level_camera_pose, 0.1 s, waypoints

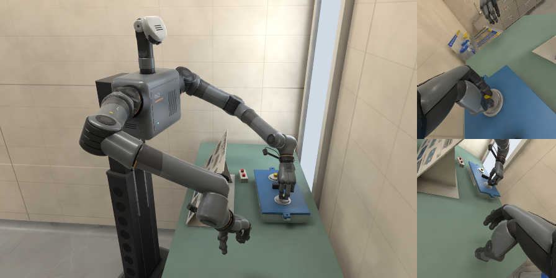R 69 669 707, 0 100 1, 72 -1 69, 58, tips 16 9 123, 27 83 125, 6 84 124, -13 40 66. L 304 723 1043, -3 100 -6, 4 6 100, 7, tips 17 -32 123, 24 -54 124, 6 -59 124, -14 -43 56. Base. Camera 810, 0 40 91, 100 1 0
R517667427500600501572499569058t500500500i500500500m500500500r500500500 L576681511497600494504506600007t500500500i500500500m500500500r500500500 B500500500

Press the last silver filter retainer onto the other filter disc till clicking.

R518668427500600500572500569058r500500499 L576685511497600495504505600000t503469486i499515493m500515493
